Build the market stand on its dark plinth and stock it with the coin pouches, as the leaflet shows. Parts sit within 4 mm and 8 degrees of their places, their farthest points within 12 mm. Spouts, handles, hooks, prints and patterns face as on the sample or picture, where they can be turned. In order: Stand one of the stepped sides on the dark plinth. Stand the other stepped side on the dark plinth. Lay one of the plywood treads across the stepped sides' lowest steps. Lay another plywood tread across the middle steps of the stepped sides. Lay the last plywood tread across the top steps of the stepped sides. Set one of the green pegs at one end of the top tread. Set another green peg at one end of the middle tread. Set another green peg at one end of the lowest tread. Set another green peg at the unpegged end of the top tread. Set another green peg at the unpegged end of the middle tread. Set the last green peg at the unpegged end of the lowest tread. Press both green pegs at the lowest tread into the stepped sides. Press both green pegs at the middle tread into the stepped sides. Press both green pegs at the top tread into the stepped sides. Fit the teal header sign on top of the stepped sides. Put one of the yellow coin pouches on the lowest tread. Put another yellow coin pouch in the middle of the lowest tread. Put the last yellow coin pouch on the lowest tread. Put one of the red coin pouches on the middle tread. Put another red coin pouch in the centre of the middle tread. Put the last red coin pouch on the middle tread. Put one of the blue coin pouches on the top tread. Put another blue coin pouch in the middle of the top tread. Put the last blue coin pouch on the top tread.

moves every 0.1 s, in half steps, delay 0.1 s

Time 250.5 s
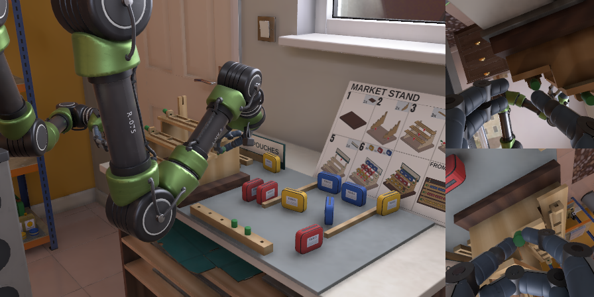C519 R505599546448564557415467460000t500488647i512510647m488478598e466603458 L421617605556534424582462543024t500521645i512480647m488480647e372597554

R513494568546506540500
R497506544525504524500
R492508523
hold
R497502501502500501500
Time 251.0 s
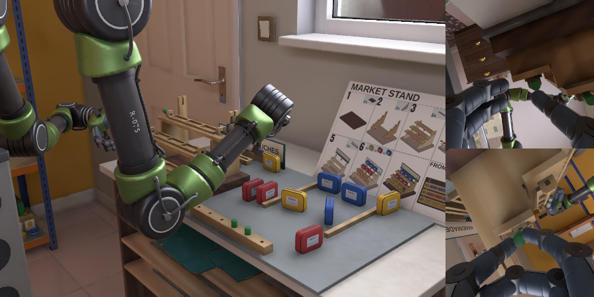C519 R508596557439535571422459453000t500488647i512510647m488478598e467603458 L420617605556534424582462543024t500521645i512480647m488480647e372597554

hold
hold
R496500502500498500500
R491498506498494499500
R488498511
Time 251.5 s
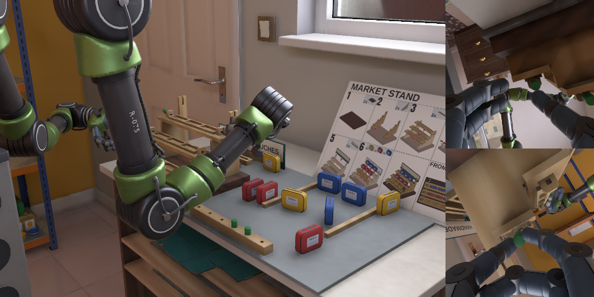C519 R507596558438534571422459452000t500488647i512510647m488478598e467603458 L420617605556534424582462543024t500521645i512480647m488480647e372597554

R486498515
R486502515
R486502515
R486500515
R486498515
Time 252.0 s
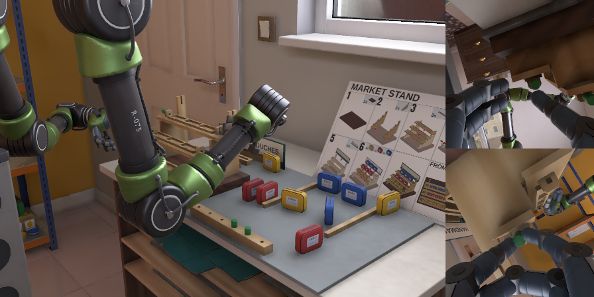C519 R505597561437535569423459451000t500488647i512510647m488478598e467602460 L420617605556534424582462543024t500521645i512480647m488480647e372597554

R487498513 L498500499
R488498511
R498500499t500501499i500494498
R510500485t500502498i500491496
R512500482t500503497i500487494
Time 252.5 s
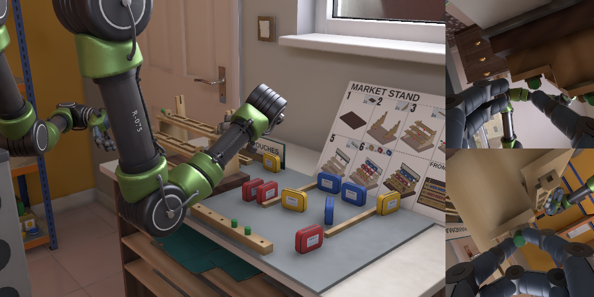C519 R504597562437535569423459451000t500487646i512511647m488478598e467602460 L420618605556534424582462543024t500521645i512480647m488480647e372597554

Rt500505496i500483492
Rt500508496i500481491
Rt500511496i500481490
hold
hold
